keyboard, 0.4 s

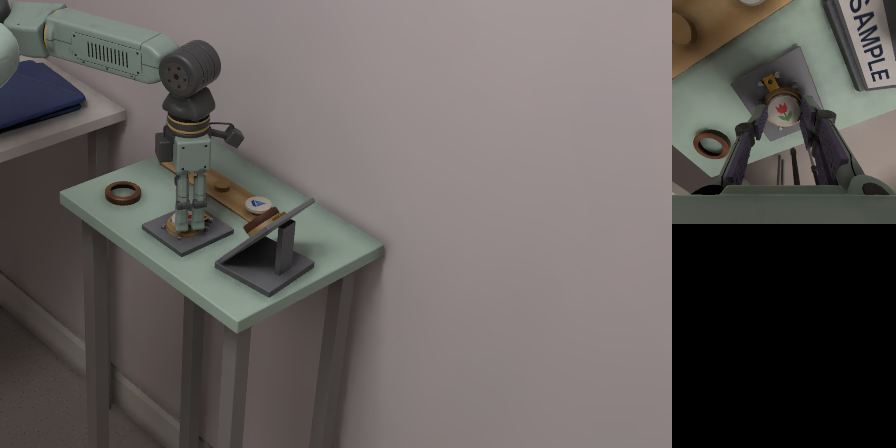R -139 966 1480, 0 100 0, 33 0 -94, 42. Camera 1008, 6 55 84, 99 -10 0

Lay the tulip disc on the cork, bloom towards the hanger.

> z33
